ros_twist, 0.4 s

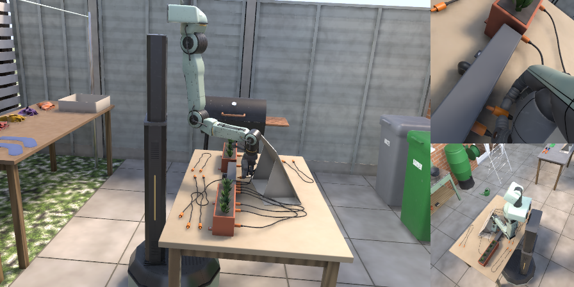R 369 -182 35, -14 -34 -93, 20 91 -37, 1, tips 22 40 128, 25 68 130, 8 54 75, -14 52 68. Base. Camera -34 -1981 803, 12 95 -30, 99 -11 5

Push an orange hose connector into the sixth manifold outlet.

twist: {linear: {x: 0.000, y: -0.002, z: -0.021}, angular: {x: 0.00, y: 0.00, z: 0.00}}
gripper: {position: 0.000}
thumb: {thumb_x: 0.000, thumb_y: 0.000, thumb_z: 0.000}
index: {index_x: 0.001, index_y: -0.002, index_z: -0.001}
middle: {middle_x: 0.000, middle_y: 0.000, middle_z: 0.000}
ring: {ring_x: 0.000, ring_y: 0.000, ring_z: 0.000}
cmd_vel: {linear: {x: 0.000, y: 0.000}, angular: {z: 0.000}}
